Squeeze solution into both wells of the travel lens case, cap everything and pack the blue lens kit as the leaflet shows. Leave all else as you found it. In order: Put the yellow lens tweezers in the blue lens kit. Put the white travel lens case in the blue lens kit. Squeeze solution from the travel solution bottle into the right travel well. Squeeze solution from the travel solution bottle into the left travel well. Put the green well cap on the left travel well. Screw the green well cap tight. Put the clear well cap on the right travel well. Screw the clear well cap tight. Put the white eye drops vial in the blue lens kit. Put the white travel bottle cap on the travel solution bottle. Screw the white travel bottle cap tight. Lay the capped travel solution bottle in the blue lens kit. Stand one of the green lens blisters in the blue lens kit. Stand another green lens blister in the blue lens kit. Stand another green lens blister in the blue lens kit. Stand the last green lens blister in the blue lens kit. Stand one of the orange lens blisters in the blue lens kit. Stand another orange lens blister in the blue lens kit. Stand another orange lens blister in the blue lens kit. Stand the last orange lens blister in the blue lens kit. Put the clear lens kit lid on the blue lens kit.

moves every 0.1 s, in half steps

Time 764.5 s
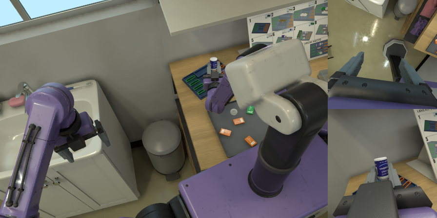C555 R525724461507503600600500493030e545645384 L426658331500600500592500539094e405643260

hold
hold
hold
hold
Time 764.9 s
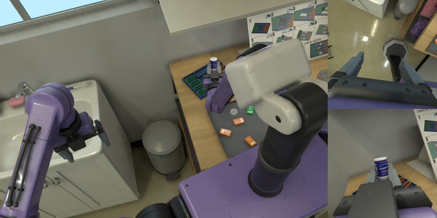C555 R525724461507503600600500493030e545645384 L426658331500600500592500539094e405643260

hold
hold
hold
hold
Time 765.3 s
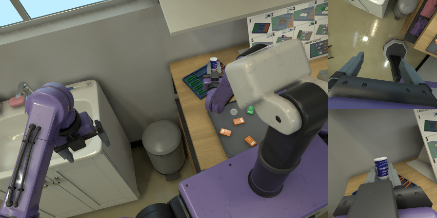C555 R525724461507503600600500493030e545645384 L426658331500600500592500539094e405643260

hold
hold
hold
hold
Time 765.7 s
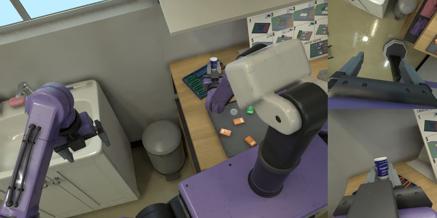C555 R525724461507503600600500493030e545645384 L426658331500600500592500539094e405643260

hold
hold
hold
hold
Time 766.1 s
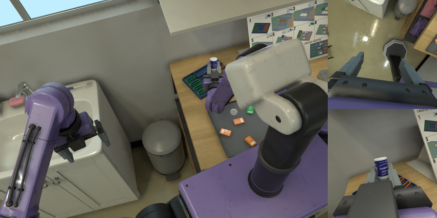C555 R525724461507503600600500493030e545645384 L426658331500600500592500539094e405643260

hold
hold
hold
hold
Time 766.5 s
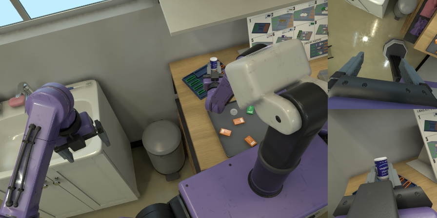C555 R525724461507503600600500493030e545645384 L426658331500600500592500539094e405643260

hold
hold
hold
hold
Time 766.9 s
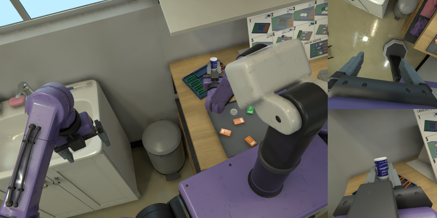C555 R525724461507503600600500493030e545645384 L426658331500600500592500539094e405643260

hold
hold
hold
hold
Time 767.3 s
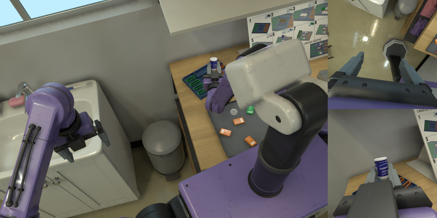C555 R525724461507503600600500493030e545645384 L426658331500600500592500539094e405643260

hold
hold
hold
hold
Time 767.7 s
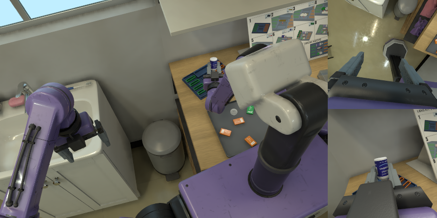C555 R525724461507503600600500493030e545645384 L426658331500600500592500539094e405643260

hold
hold
hold
hold
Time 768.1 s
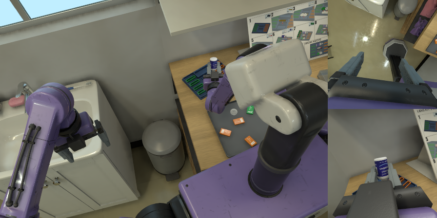C555 R525724461507503600600500493030e545645384 L426658331500600500592500539094e405643260

hold
hold
hold
hold
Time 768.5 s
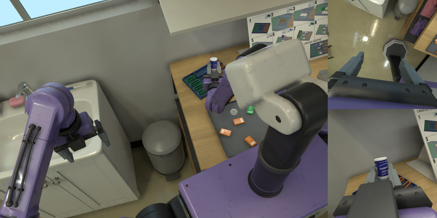C555 R525724461507503600600500493030e545645384 L426658331500600500592500539094e405643260

hold
hold
hold
hold
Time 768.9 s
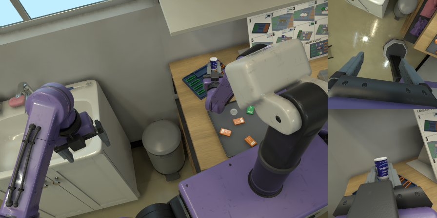C555 R525724461507503600600500493030e545645384 L426658331500600500592500539094e405643260

hold
hold
hold
hold
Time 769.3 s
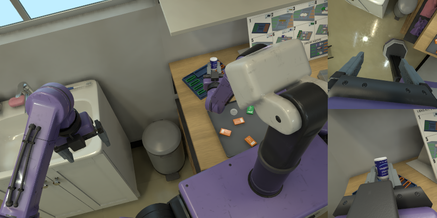C555 R525724461507503600600500493030e545645384 L426658331500600500592500539094e405643260

hold
hold
hold
hold
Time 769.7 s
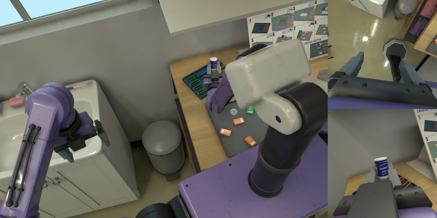C555 R525724461507503600600500493030e545645384 L426658331500600500592500539094e405643260

hold
hold
hold
hold
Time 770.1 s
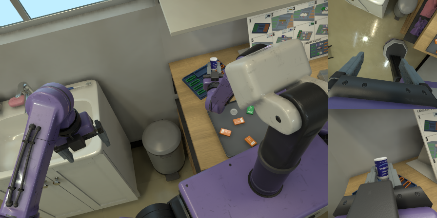C555 R525724461507503600600500493030e545645384 L426658331500600500592500539094e405643260

hold
hold
hold
hold
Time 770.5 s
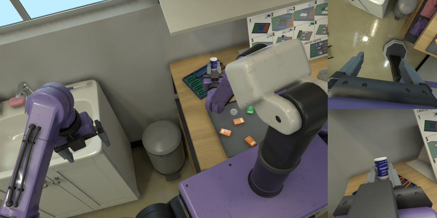C555 R525724461507503600600500493030e545645384 L426658331500600500592500539094e405643260

hold
hold
hold
hold
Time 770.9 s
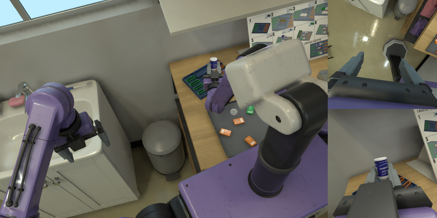C555 R525724461507503600600500493030e545645384 L426658331500600500592500539094e405643260

hold
hold
hold
hold
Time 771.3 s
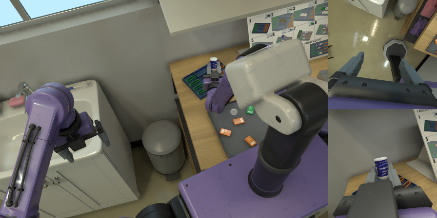C555 R525724461507503600600500493030e545645384 L426658331500600500592500539094e405643260

hold
hold
hold
hold
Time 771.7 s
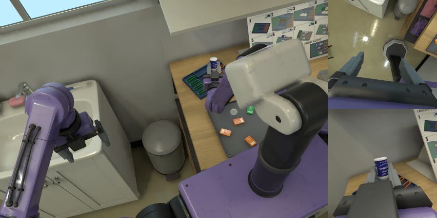C555 R525724461507503600600500493030e545645384 L426658331500600500592500539094e405643260

hold
hold
hold
hold
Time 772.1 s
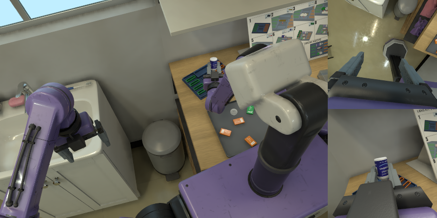C555 R525724461507503600600500493030e545645384 L426658331500600500592500539094e405643260

hold
hold
hold
hold
